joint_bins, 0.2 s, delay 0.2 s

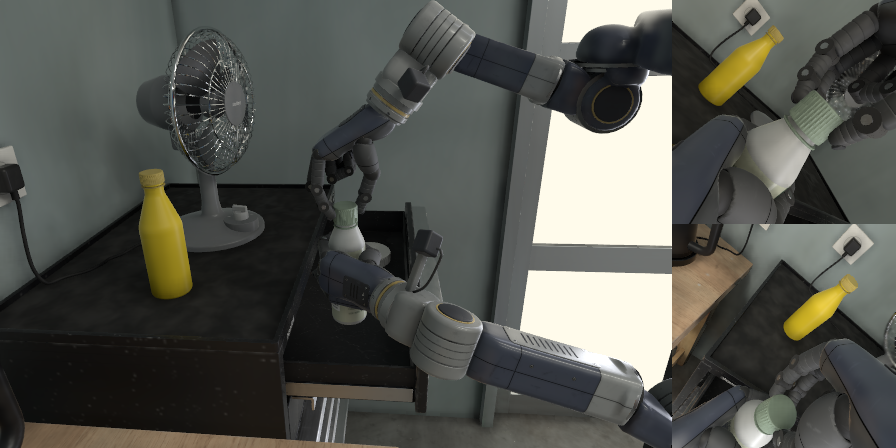R joints -1 109 -90 80 73 -88 81, 506 86 1125, 0 0 -100, 100 -1 0, 21, tips 5 28 123, 24 63 125, 5 63 125, -10 43 56, -22 42 51. L joints 42 9 -43 99 87 -48 15, 507 33 1052, 7 -100 2, -99 -7 -8, 0, tips 18 -47 114, 21 -56 118, 5 -34 97, -11 -44 108, -38 -91 109. Torso joints 602. Camera 447 680 1351, 11 -92 -38, -99 -11 -3

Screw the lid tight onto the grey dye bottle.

127 128 128 127 128 127 129 16 129 128 128 128 127 127 129 129 129 128 128 128 128 128 128 128 128 128 128 128 128 128 0 128 128 128 128 128 128 128 128 128 128 128 128 128 128 128 128
